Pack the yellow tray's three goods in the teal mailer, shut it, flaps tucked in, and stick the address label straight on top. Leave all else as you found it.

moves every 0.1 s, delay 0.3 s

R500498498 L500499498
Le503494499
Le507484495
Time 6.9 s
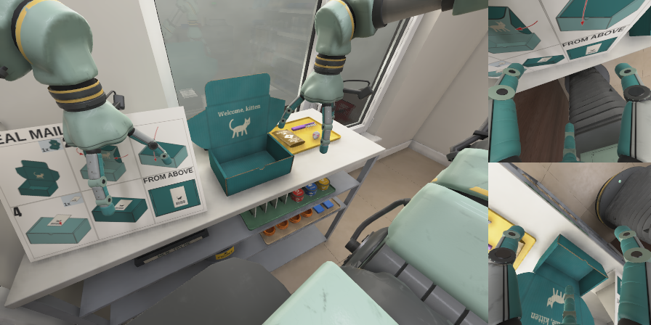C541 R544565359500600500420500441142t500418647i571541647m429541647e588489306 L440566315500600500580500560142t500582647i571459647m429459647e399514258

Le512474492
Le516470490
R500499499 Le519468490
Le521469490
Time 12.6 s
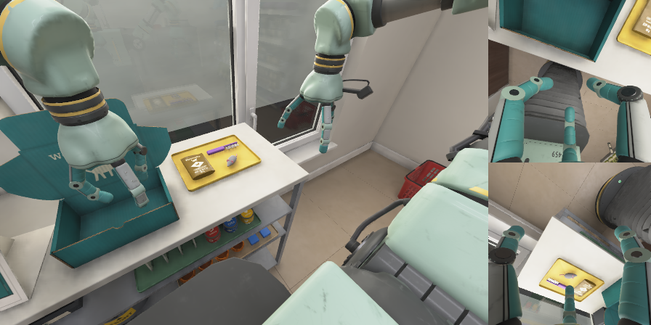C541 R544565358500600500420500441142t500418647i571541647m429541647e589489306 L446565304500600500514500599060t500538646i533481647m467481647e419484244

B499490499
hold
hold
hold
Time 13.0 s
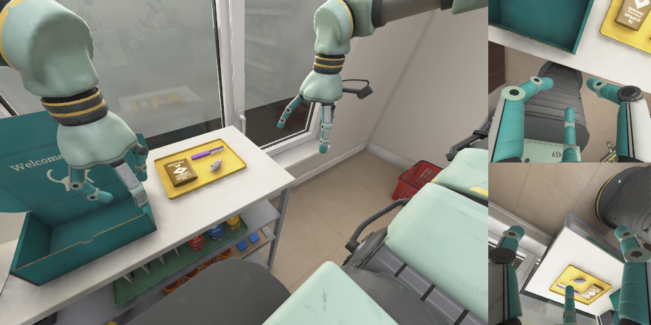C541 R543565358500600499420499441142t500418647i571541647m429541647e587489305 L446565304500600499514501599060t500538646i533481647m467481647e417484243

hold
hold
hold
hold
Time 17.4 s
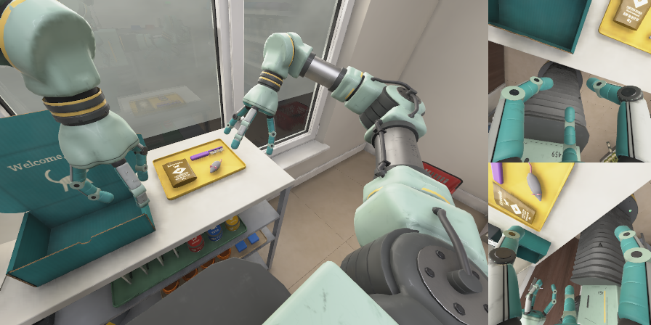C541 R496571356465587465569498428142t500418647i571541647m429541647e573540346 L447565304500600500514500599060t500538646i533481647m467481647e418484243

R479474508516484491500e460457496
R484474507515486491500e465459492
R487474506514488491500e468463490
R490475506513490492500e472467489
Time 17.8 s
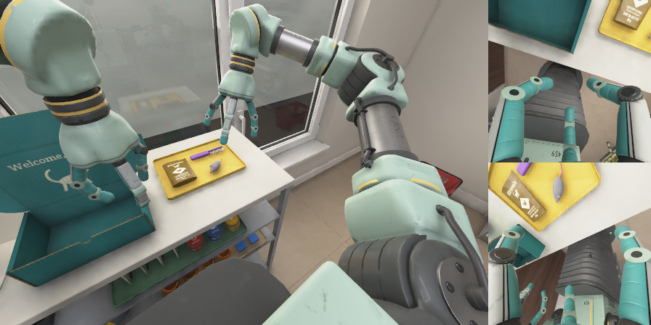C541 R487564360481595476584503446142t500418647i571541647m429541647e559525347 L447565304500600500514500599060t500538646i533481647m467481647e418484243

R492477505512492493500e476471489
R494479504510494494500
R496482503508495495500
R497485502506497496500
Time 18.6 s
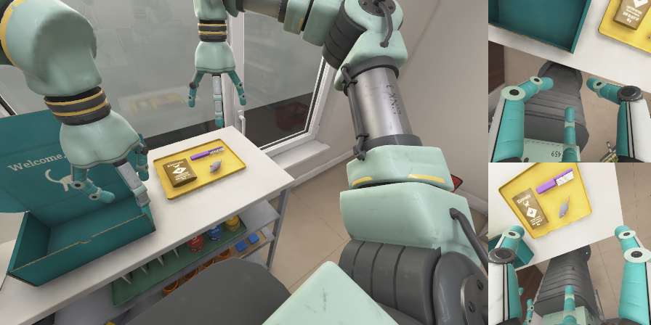C541 R482551364498600498593501464142t500418647i571541647m429541647e547508341 L447565304500600500514500599060t500538646i533481647m467481647e418484243

hold
hold
hold
hold
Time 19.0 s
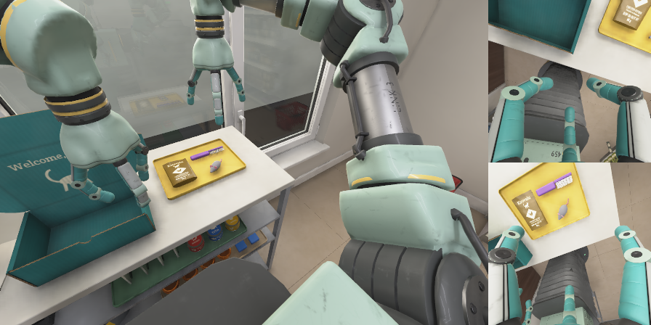C541 R481550365500600500594500465142t500418647i571541647m429541647e545507340 L447565304500600500514500599060t500538646i533481647m467481647e418484243

R500498497
R500497497
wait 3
R498509501t500504500i497498500m503498500 L480494486500495500500t500496500i497502500m503502500
R496519504t500512500i490494500m510494500 L461489474500490500500t500497500i495503499m505503499
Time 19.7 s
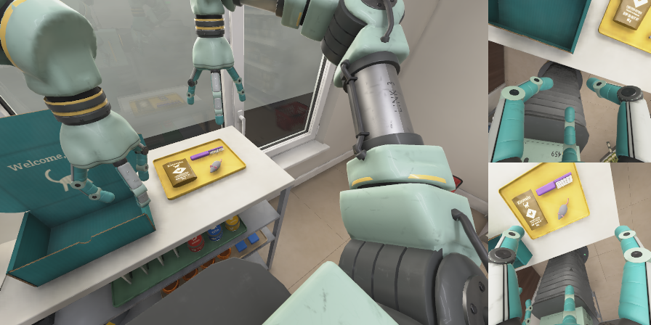C541 R482550364500600500594500465142t500418647i571541647m429541647e546507340 L447565304500600500514500599060t500538646i533481647m467481647e418484243

R494527506i490494500m510494500 L444484463500485500500t500489497i485508495m515508495
R493528506t500510500i491495500m509495500 L439483460500484500500t500498500i496502499m504502499e460500452
R494529507t500507499i491495499m509495499 L439483459500484500500t500490498i489506497m511506497e456507452
R495529507t500506500i491495500m509495500 L440483461500484500500t500504502i507496503m493496503e455513453
R495530508t500505500i490495500m509495500 L440483463500484500500e455519455
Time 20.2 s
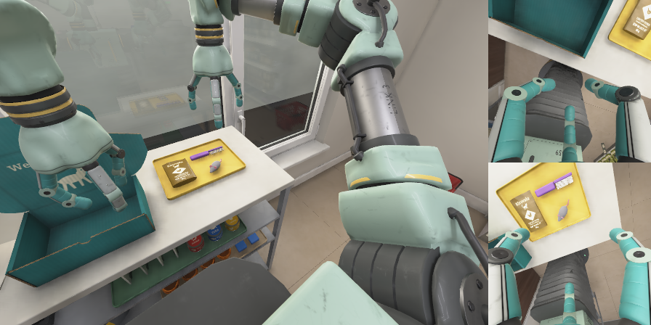C541 R480556366500600499594500465125t500429647i561535647m439535647e545511342 L435562296500600500503500600042t500531645i524486644m476486644e409483230

R494530507t500506500i490494500m510494500 L438483465500484501500e458524458
R494529508t500507500i490494500m510494500 L436483470500484501500e465523463
R494529508t500508500i490494500m510494500 L434483475499485501500e472523470
R495529508t500508500i490494500m510494500 L432483480499485500500e477521477
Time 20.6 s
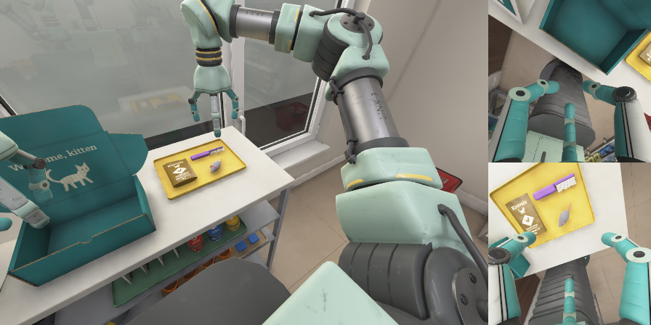C541 R479565369500600500594500465107t500436647i552530647m448530647e544516345 L418557285501600500487500599045t500532646i526485646m474485646e398486218

R495530508t500508500i496498500m504498500 L431483482499485500500e481519483
R495529508501501500500t500508500i496498500m504498500 L431482484500485501500e484517488
R496529507t500508500i498499500m503499500 L431482484500485501500e487515493
R497530505t500502500i495497499m505497499 L431482483500485501500e488515498
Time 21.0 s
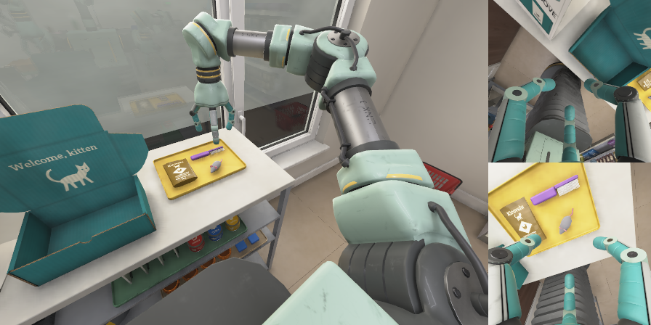C541 R477575372500600500594500465084t500445647i541523647m459524647e543522348 L396552276500600500469500595052t500534647i529483647m471483647e387494206

R498530503t500509499i485491497m515491497 L434484484499485501500e493510503
R499531502t500502500i499499500m501499500 L454488488499489501500
R500529501t500511498i491495498m509495498 L476493494
R501521500t500501500i507504501m493504501
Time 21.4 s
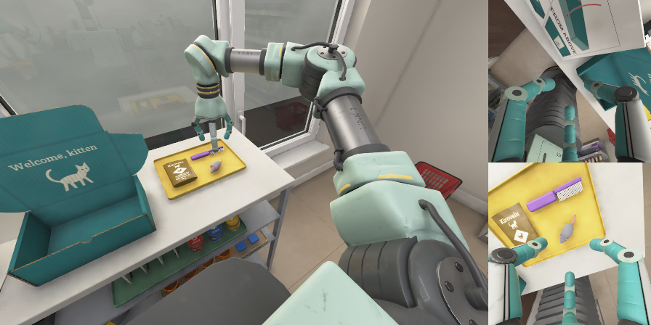C541 R475586374500600500593500464071t500454647i537521647m463521647e541528349 L373546270501600501453500588052t500534647i530483647m470483647e382499201

L500498499500500501500
Rt500497501
hold
hold
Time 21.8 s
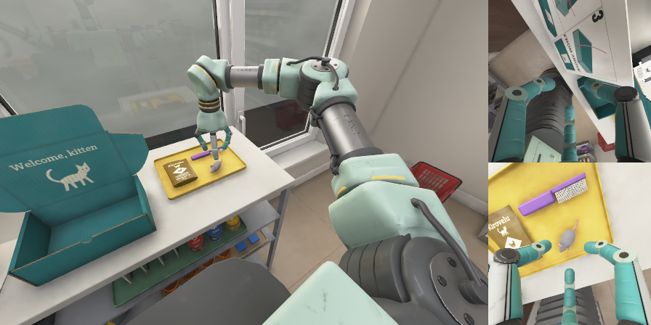C541 R475596375500600500593500464057t500461646i531518646m469518646e541534351 L361544267500600500445500583052t500534647i530483647m470483647e382500201

hold
hold
L502499500
R501498500 L503499501
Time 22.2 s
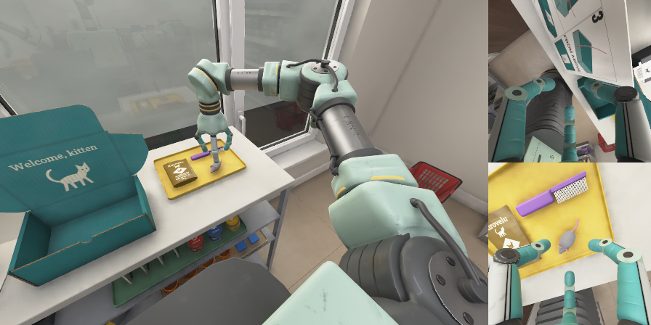C541 R475597375500600500593500464067t500458647i536521646m464521646e541534351 L361544267500600500445500584052t500534647i530483647m470483647e381500201

hold
hold
R501499500
hold
hold
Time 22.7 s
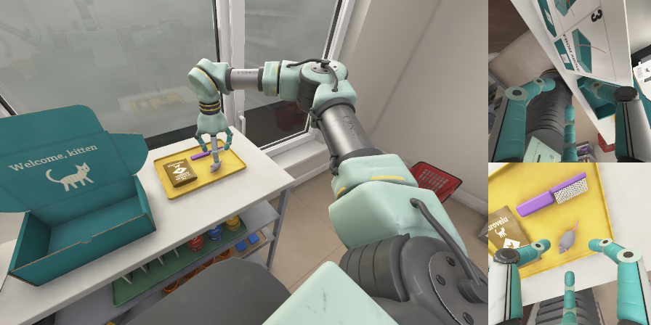C541 R475597375500600500593500464067t500458647i536521646m464521646e541534351 L361544268500600500445500584052t500534647i530483647m470483647e381500201

R500514498500497500500
R500528496500495501500
R500535496
R500531497500497501500
R500525498
R501522499
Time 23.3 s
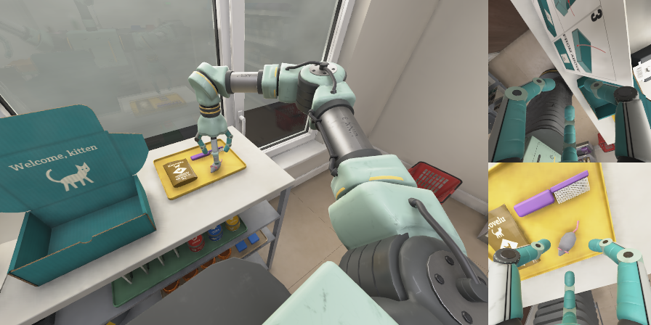C541 R475602375500600500595500467067t500458647i536521646m464521646e541538352 L361544268500600500445500584052t500534647i530483647m470483647e381500201

R501515499
R501507500500500500500
hold
R501500499
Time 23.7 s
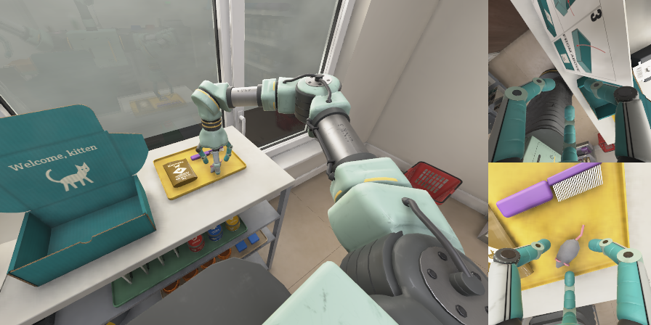C541 R474610375500600500595500469067t500458647i536521646m464521646e541542353 L361544268500600500445500584052t500534647i530483647m470483647e381500201

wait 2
Rt500505500i496498500m504498500
hold
Rt500505500
Rt500505500i496498500m504498500
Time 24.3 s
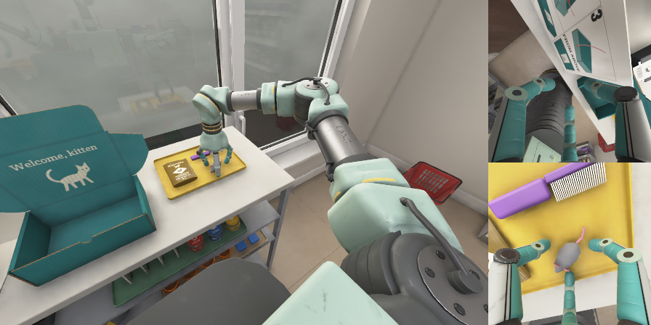C541 R474612375500600500595500469067t500458647i536520646m464521646e541543353 L361544268500600500445500584052t500534647i530483647m470483647e381500201

Rt500505500i496498500
Rt500505500m504498500
Rt500505500i496498500
Rt500505500i496498500m503498500
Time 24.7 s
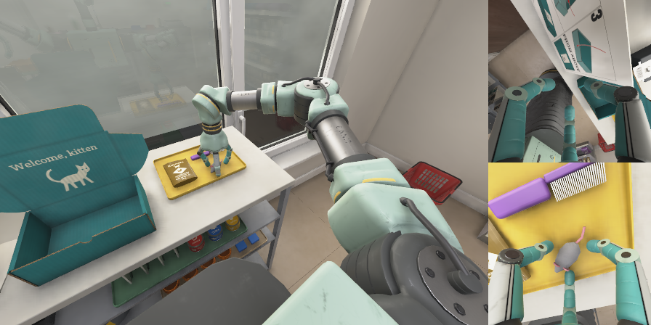C541 R474612375500600500595500469059t500464647i533519646m467519646e541543353 L361544268500600500445500584052t500534647i530483647m470483647e381500202

Rt500505500m503498500
Rt500505500i496498500m503498500
Rt500505500i497498500m503498500
Rt500505500i497498500m503498500
